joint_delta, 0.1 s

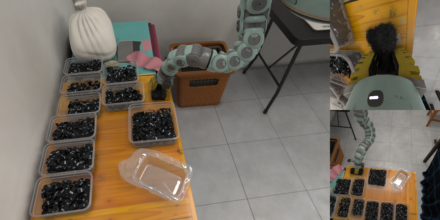R joints 11 -2 -17 27 -38 -26 67, 556 -38 30, 31 -19 -93, -95 -5 -30, 32. Torso joints 610. Camera 625 690 773, -8 -62 -78, -99 13 0

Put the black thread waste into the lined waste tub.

R493500499503498496498495
